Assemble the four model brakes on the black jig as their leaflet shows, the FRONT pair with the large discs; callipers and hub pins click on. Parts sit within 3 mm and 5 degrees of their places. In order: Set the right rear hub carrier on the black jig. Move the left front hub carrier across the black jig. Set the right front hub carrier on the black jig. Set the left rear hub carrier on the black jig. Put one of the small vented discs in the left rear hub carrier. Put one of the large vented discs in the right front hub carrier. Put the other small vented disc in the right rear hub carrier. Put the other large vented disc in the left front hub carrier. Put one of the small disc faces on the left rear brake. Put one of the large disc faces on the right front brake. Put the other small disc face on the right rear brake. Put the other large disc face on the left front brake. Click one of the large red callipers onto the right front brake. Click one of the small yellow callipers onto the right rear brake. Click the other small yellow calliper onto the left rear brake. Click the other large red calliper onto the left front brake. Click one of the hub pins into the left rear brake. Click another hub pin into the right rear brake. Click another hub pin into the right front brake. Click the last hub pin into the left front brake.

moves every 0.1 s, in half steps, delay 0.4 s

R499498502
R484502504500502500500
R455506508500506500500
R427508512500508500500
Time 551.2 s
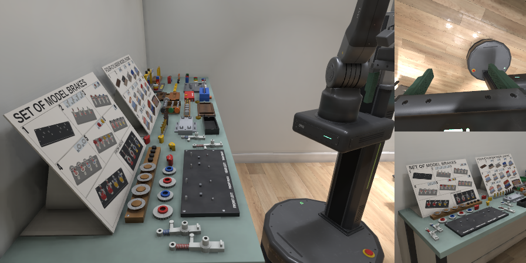C523 R614544392500600500457500590110e640439468

R408510512500510500500
R400510514500512500500
R397510515500512500500
R397510515499512502500
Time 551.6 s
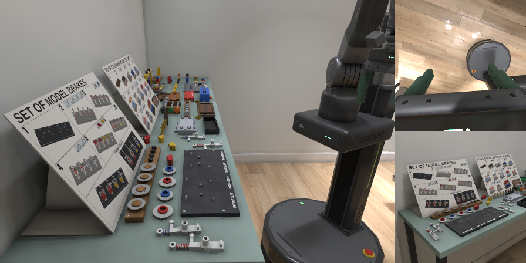C523 R607545393500600500459500591110e638439467

R397512515499512502500
R398512513499510502500
R400510514499510502500
R400510514500512500500
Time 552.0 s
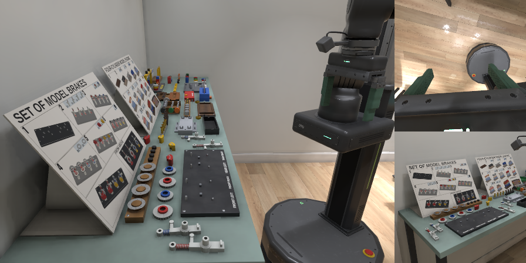C523 R585547396501600500468500595110e630441463

R399510516502512501500
R397512515501512503500
R400512514499512502500
R400510514500512500500
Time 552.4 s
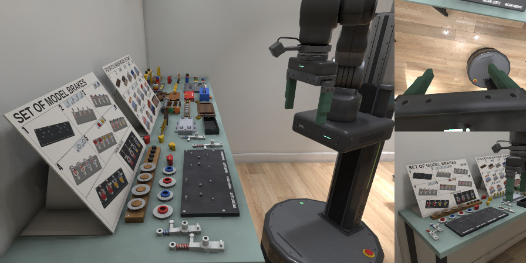C523 R562550398501600500476501597110e619445458

R400510514499512502500
R400510514499512502500
R402510515499512502500
R413510513500510500500
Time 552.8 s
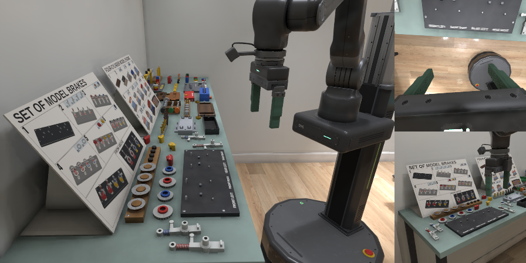C523 R539553401501600500485500599110e605452453

R431508510502508501500
R458504507
R485500505
hold
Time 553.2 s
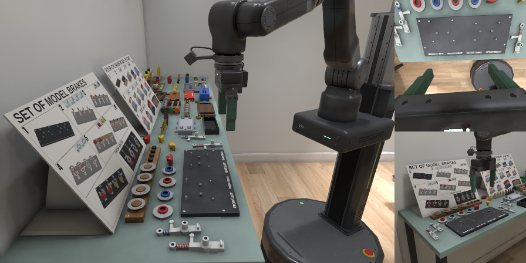C523 R517556404501600500494500600110e591462450

R502498501
hold
B504501500
B515504500
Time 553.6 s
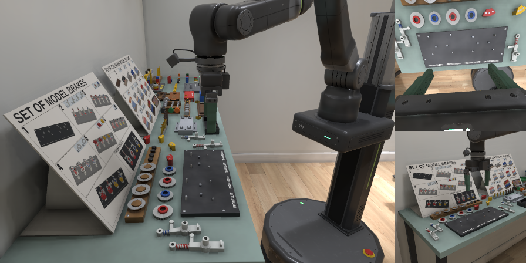C523 R509557404500600501497500600110e584468449

B529507500
B541510500
B550513500
B555514500
B556514500
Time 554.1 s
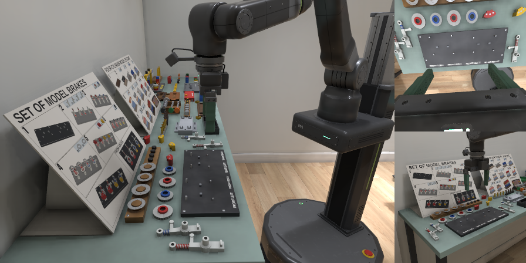C523 R507556403500600500497500600110e582468447

B552513499
B545511499
B534509500
B521506500
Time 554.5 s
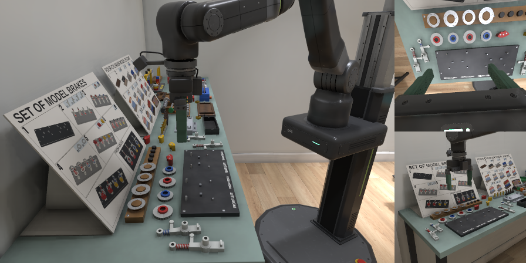C523 R490557389500600500497500600110e565468433

B508502500
hold
hold
hold
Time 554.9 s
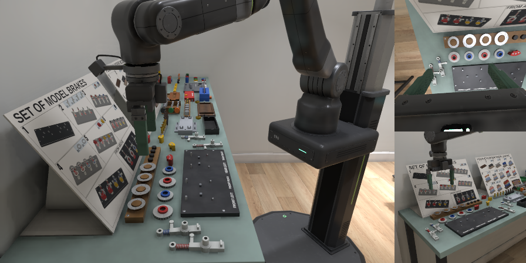C523 R473557375500600501497499600110e550467420

hold
hold
hold
R502478501500500500460
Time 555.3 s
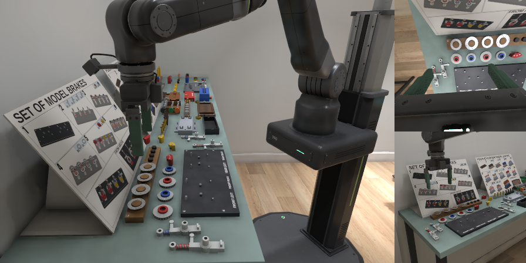C523 R473556374500600500497500600110e548467419

R507466497500500500460
R520494482500498500460
R536536468500496500500
R541560459500496500500
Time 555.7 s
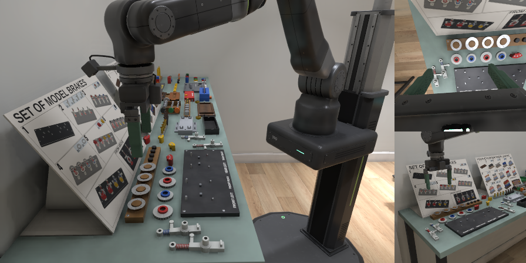C523 R472557374500600501497500600110e548468419

R540568461499496502460
R540570461497496501460
R542568462498496499474
R541570464500496500500
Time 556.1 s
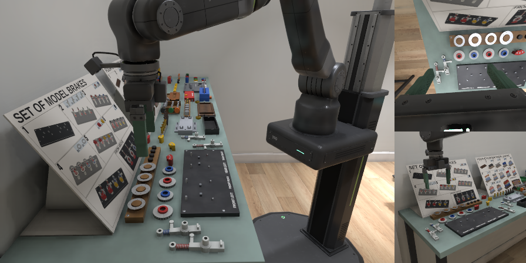C523 R476557370500600501495499600096e550467417

R535568465500496500500
R525558478
R513544489497498501500
R507522497
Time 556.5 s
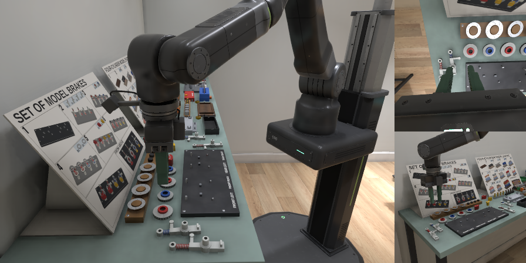C523 R485573361500600500492500600030e552471410

hold
R501498503500500500500
R501498503
hold
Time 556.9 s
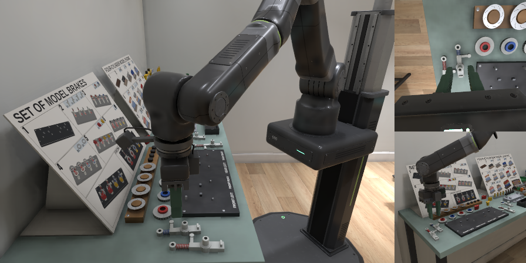C523 R491586355500600500490500599030e552477404

hold
hold
R502496504
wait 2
R501498503
hold
R505508503
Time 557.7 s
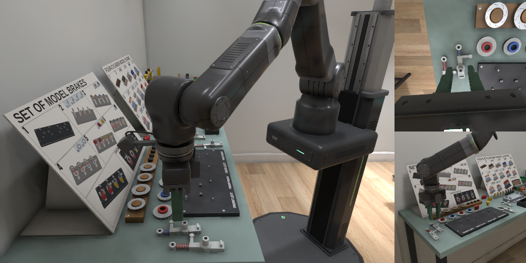C523 R491587355500600500490500599030e552477404

R514526504
R517538503
R511540502
R505536503
R502530504
R501520503
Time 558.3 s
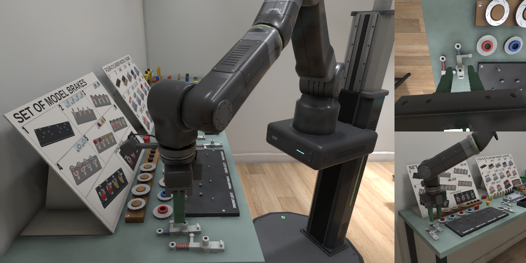C523 R492589355500600500490500599030e552478403

R501508503
hold
hold
hold
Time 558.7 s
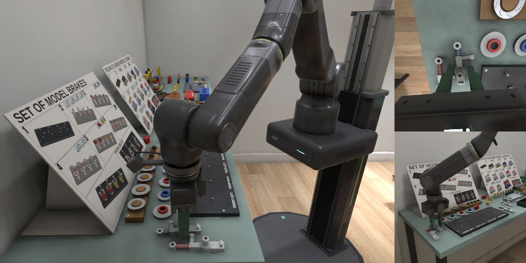C523 R494598356500600500490500599030e551481401

R500498500500500500471
hold
hold
hold
R502484504
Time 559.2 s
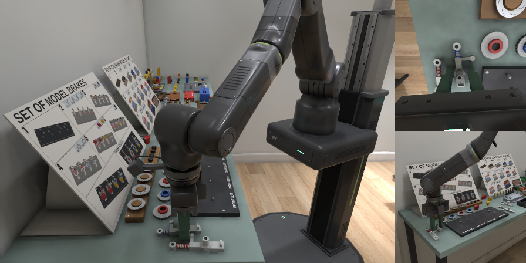C523 R494599356500600500490500599030e551482400

R501458505
R503438518
R509432543
R516444570500502500500
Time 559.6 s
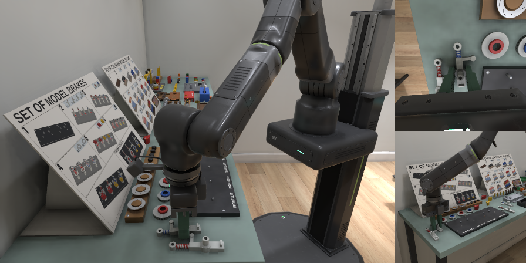C523 R494599355500600500490500599021e551482400

R519470593500504500500
R520492606
R522498607501504498500
R522498607
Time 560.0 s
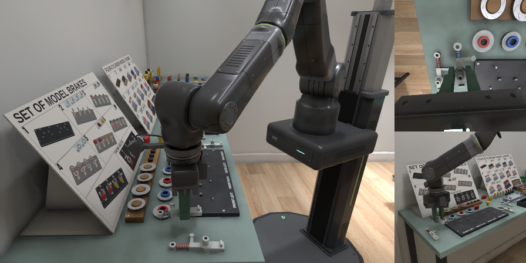C523 R495588360500600500490500599021e554473406

R522498607502504501500
R522498607
R522498607500504500500
R522498607
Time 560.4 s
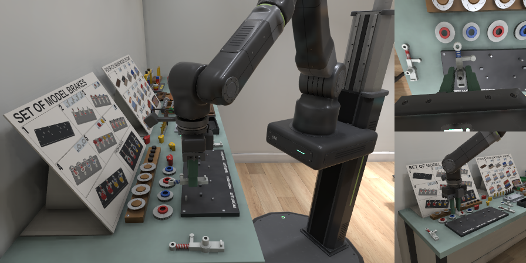C523 R499584382500600500493500600021e556462418

R522498607501504498500
R521502604
R521506601502502501500
R518516583502502501500
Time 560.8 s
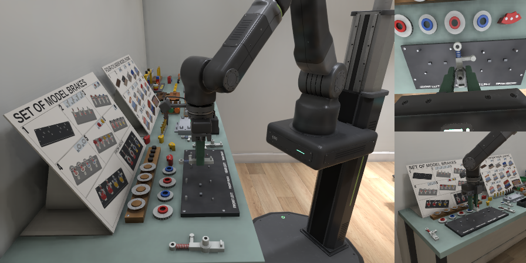C523 R503584405500600500495500600021e558454430

R511536551
R504538524
R503518507500502500500
hold
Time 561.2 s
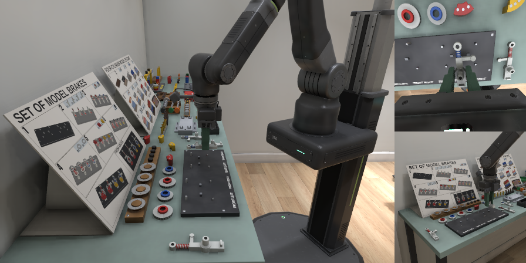C523 R508585429500600500497500600021e559450441

R503498502500500500500
hold
R500502500
R498508499
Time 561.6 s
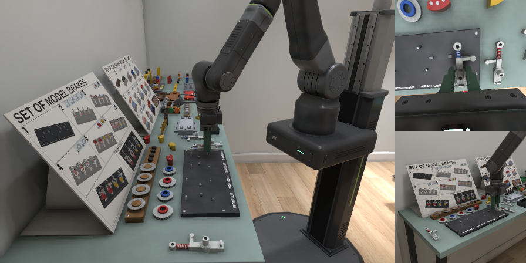C523 R509591436500600500499500600021e554452442

R499514502
R501516503
R502514501
R502514501
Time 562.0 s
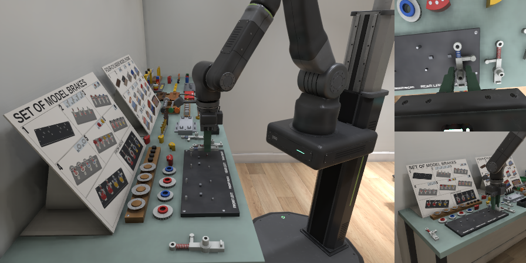C523 R509591436500600500499500600021e554452442

R502510501
hold
hold
R502504501
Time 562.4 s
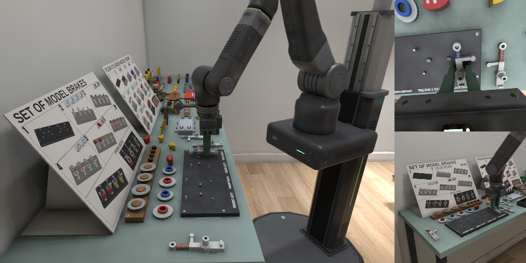C523 R509595436500600500498500600021e551454440

R502498501
R501492503
R502484501
R502478501
R502478501
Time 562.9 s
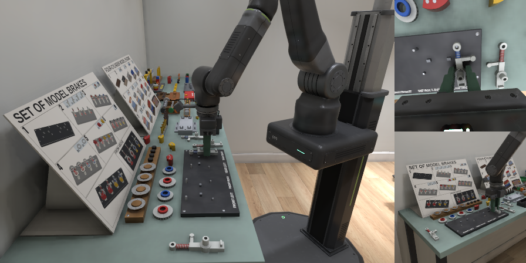C523 R509595436500600500498500600021e551454440

hold
R502496501
hold
hold
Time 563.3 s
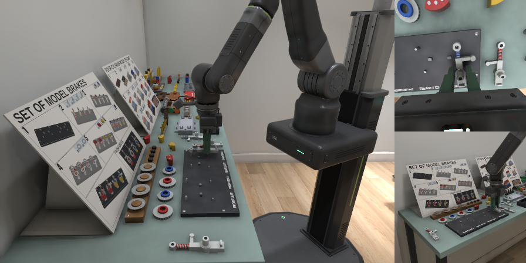C523 R509592436500600500499500600021e553453442

hold
hold
R501500498
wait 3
R503504499500502496500
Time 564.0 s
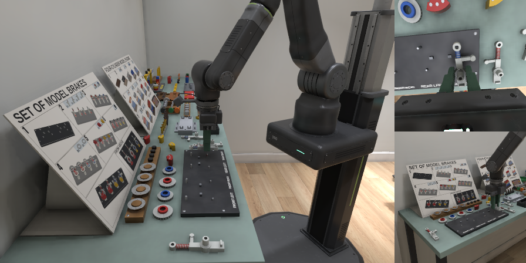C523 R509591436500600500499500600021e554452442

R503510499501504491500
R502516501501504491500
R501518503
R503518502
R502514501
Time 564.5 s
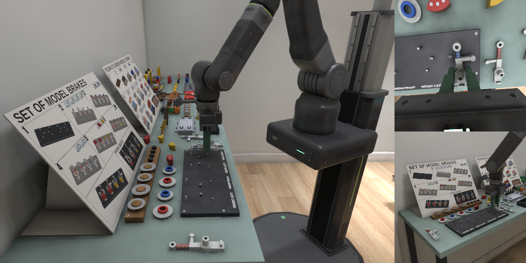C523 R509591435502600500499500600021e554452442

R502508501
hold
hold
R502500501
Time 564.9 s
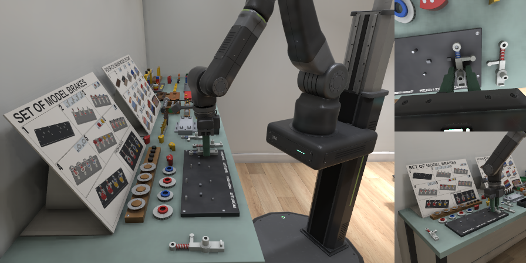C523 R509595436506600500501500600021e550455440

R502500501500500500510
R502500501500500500509
hold
hold
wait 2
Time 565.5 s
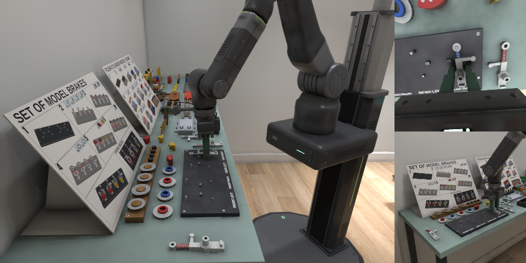C523 R509596436506600500501500600021e549456440

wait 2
R501476503
R500452507
R503442530501496503500
R507448558500494504500
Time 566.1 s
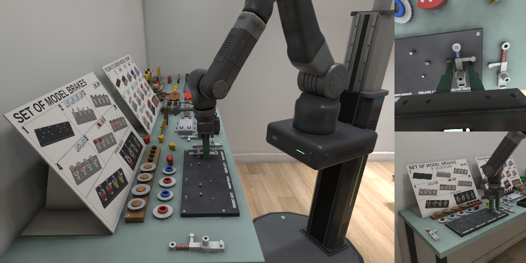C523 R509596436506600500501500600030e549456440

R511466582499492506500
R515486588499492506500
R510508569500492504500
R506520544
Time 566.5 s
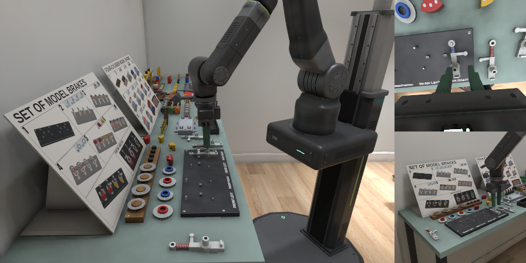C523 R509587440504600501499499600030e555451444

R505516519502498501500
hold
R502500501
hold
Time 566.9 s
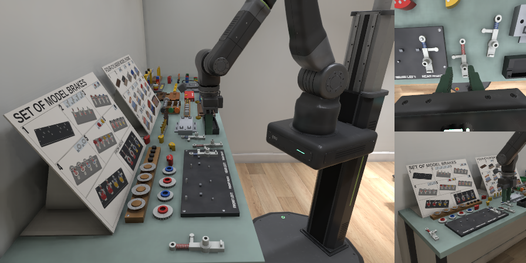C523 R511585457501600499493501600030e558447454

R503502499
R512516500
R518534501
R513540501
R509538501
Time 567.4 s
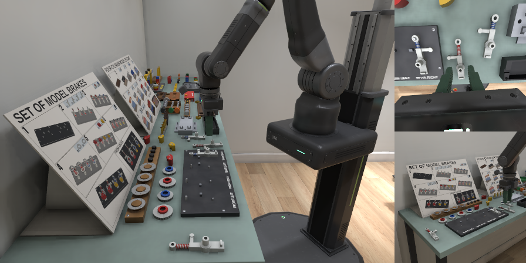C523 R511587458500600500493500600030e556448455

R506534501
R502528501
R500516500
hold
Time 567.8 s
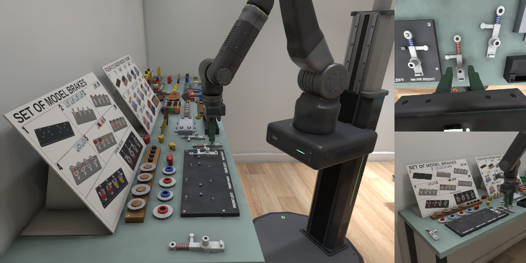C523 R513593458500600500493500600030e552450453

R503498499
hold
hold
hold
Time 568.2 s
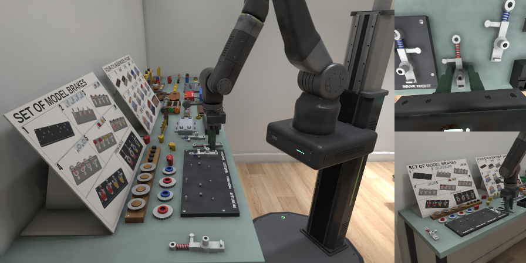C523 R514599458500600500493500600030e546454452

R502500501500500500470
hold
hold
hold
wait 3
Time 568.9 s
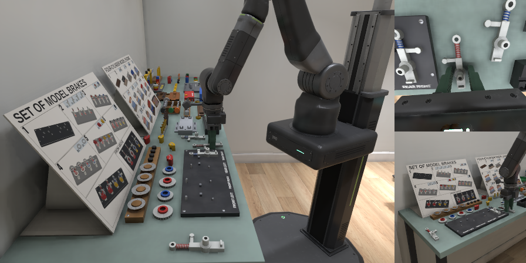C523 R514599458500600500493500600030e546454451

hold
R503484499
R501460498
R500440484
R500432461
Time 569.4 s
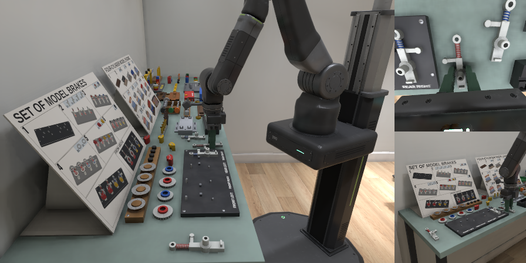C523 R514599458500600500493500600021e546454451

R498444433500502500500
R495472411
R494492398500502500500
R494500394
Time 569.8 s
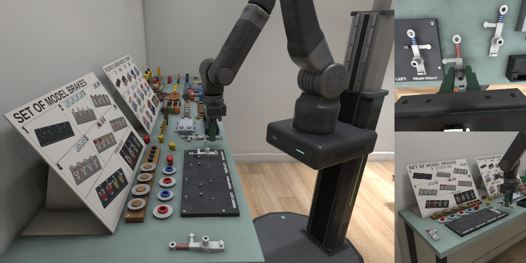C523 R514590456500600500493500600021e554449453

R496500395
R496500395497502501500
R494500394
R493498395498502499500
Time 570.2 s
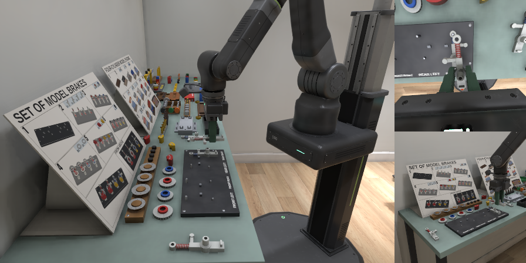C523 R513584435500600501495499600021e561447446

R495498396498502499500
R495500396
R495502396500502500500
R495506399500504500500
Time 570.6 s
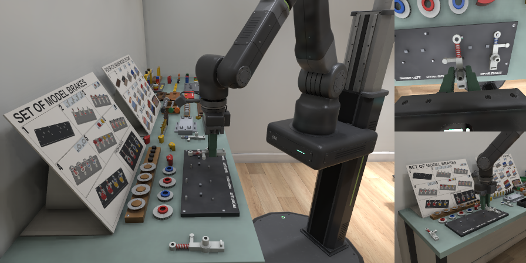C523 R511584412500600500496500600021e562450434

R496518421
R497536454
R500536481
R500516496
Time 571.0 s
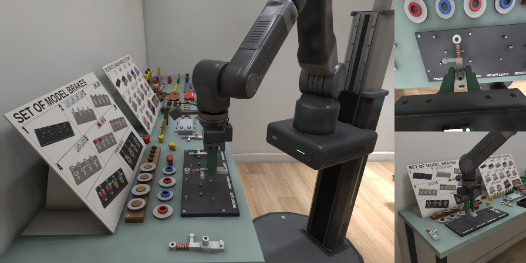C523 R510585388500600501498499600021e562456422

hold
hold
hold
hold
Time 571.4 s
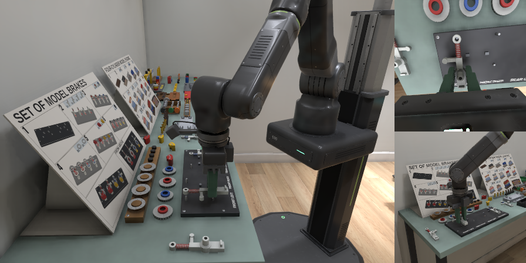C523 R510591378500600501498499600021e560463413

R500498504
hold
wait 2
R502506501
R502514501
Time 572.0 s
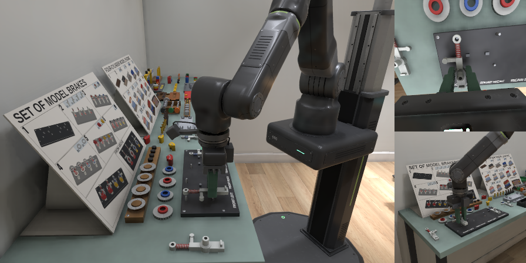C523 R510591379500600500498500600021e560463413

R502514501
R502512501
R502514501
R502514501
hold
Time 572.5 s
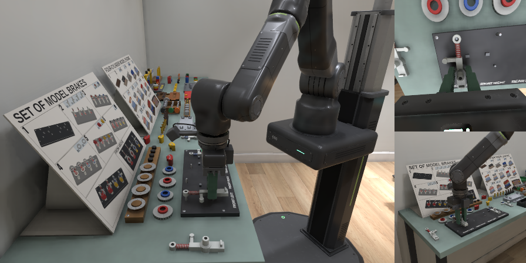C523 R510593379500600500498500600021e559464413

R501500503
hold
hold
R501498503500500500510
